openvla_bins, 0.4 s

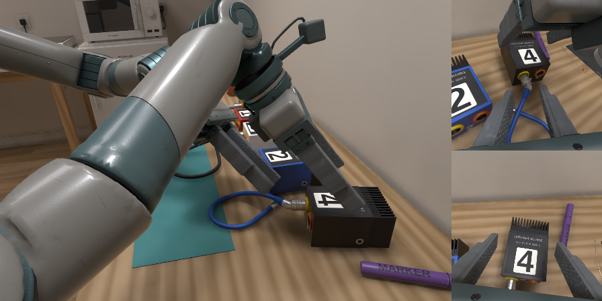R 167 43 458, 65 69 31, -7 47 -88, 93. L 67 49 514, 68 72 -14, -34 14 -93, 42. Camera 353, -5 -88 -47

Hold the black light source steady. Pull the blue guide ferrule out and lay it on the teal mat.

138 152 138 128 129 129 185 149 149 123 128 129 129 84
